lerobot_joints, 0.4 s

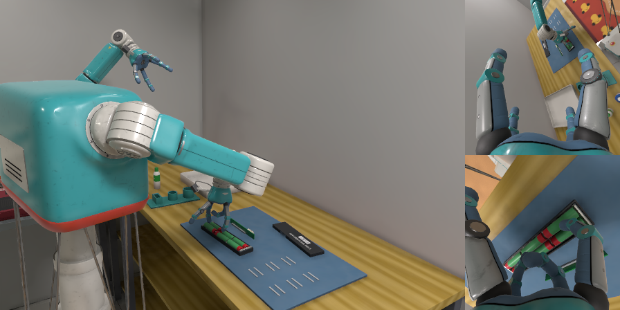R joints 60 27 -70 84 74 -88 73, 416 -107 55, -17 -2 -98, 98 -14 -17, 67, tips 0 -98 106, 43 0 124, 0 -17 79, -39 0 125. L joints 56 64 -5 89 -61 97 -142, 459 297 507, 14 -81 -57, -97 0 -25, 126, tips 0 73 123, 73 0 123, 0 -73 123, -73 0 123. Torso joints 522. Camera -359 -981 619, 67 69 -27, 72 -69 1
{"right_j1.pos": 59.5, "right_j2.pos": 27.5, "right_j3.pos": -69.9, "right_j4.pos": 84.0, "right_j5.pos": 73.6, "right_j6.pos": -88.3, "right_j7.pos": 73.3, "right_grip.pos": 53, "right_thumb_x.pos": 0.0, "right_thumb_y.pos": -97.5, "right_thumb_z.pos": 105.7, "right_index_x.pos": 42.5, "right_index_y.pos": 0.0, "right_index_z.pos": 123.8, "right_middle_x.pos": 0.0, "right_middle_y.pos": -17.0, "right_middle_z.pos": 79.0, "right_ring_x.pos": -39.4, "right_ring_y.pos": 0.0, "right_ring_z.pos": 124.8, "left_j1.pos": 56.3, "left_j2.pos": 64.0, "left_j3.pos": -4.6, "left_j4.pos": 88.9, "left_j5.pos": -61.0, "left_j6.pos": 96.6, "left_j7.pos": -141.9, "left_grip.pos": 100, "left_thumb_x.pos": 0.0, "left_thumb_y.pos": 72.7, "left_thumb_z.pos": 123.1, "left_index_x.pos": 72.8, "left_index_y.pos": 0.0, "left_index_z.pos": 123.1, "left_middle_x.pos": 0.0, "left_middle_y.pos": -72.8, "left_middle_z.pos": 123.1, "left_ring_x.pos": -72.8, "left_ring_y.pos": 0.0, "left_ring_z.pos": 123.1, "t1.pos": 521.8}

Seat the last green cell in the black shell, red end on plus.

{"right_j1.pos": 58.2, "right_j2.pos": 27.3, "right_j3.pos": -70.7, "right_j4.pos": 82.3, "right_j5.pos": 72.7, "right_j6.pos": -87.2, "right_j7.pos": 71.8, "right_grip.pos": 53, "right_thumb_x.pos": 0.0, "right_thumb_y.pos": -98.0, "right_thumb_z.pos": 105.2, "right_index_x.pos": 43.1, "right_index_y.pos": 0.0, "right_index_z.pos": 122.8, "right_middle_x.pos": 0.0, "right_middle_y.pos": -17.0, "right_middle_z.pos": 78.9, "right_ring_x.pos": -39.5, "right_ring_y.pos": 0.0, "right_ring_z.pos": 124.7, "left_j1.pos": 56.4, "left_j2.pos": 64.0, "left_j3.pos": -4.7, "left_j4.pos": 88.8, "left_j5.pos": -61.1, "left_j6.pos": 96.6, "left_j7.pos": -141.9, "left_grip.pos": 100, "left_thumb_x.pos": 0.0, "left_thumb_y.pos": 72.7, "left_thumb_z.pos": 123.1, "left_index_x.pos": 72.8, "left_index_y.pos": 0.0, "left_index_z.pos": 123.1, "left_middle_x.pos": 0.0, "left_middle_y.pos": -72.8, "left_middle_z.pos": 123.1, "left_ring_x.pos": -72.8, "left_ring_y.pos": 0.0, "left_ring_z.pos": 123.1, "t1.pos": 521.8}
